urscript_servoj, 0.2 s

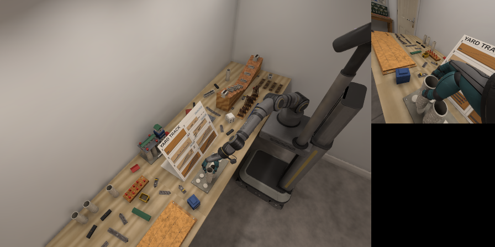R joints -61 56 24 56 -62 31 90, 279 657 151, -13 46 -88, 88 45 11, 29, tips 13 18 105, 18 59 105, 3 60 105. Torso joints 574. Base. Camera 48 1057 1091, 44 -48 -76, -80 -60 -8
servoj([-1.0634, 0.9761, 0.4260, 0.9741, -1.0744, 0.5438, 1.5775])
rq_move(162)
set_thumb([0.013, 0.018, 0.105])
set_index([0.018, 0.059, 0.105])
set_middle([0.003, 0.060, 0.105])
set_torso([0.574])
set_base([0.000, 0.000, 0.0000])

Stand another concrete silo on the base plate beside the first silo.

servoj([-1.0786, 0.9948, 0.3904, 0.9889, -1.0978, 0.5077, 1.6267])
rq_move(208)
set_thumb([0.014, 0.029, 0.102])
set_index([0.017, 0.052, 0.104])
set_middle([0.004, 0.056, 0.104])
set_base([0.000, 0.000, -0.0001])
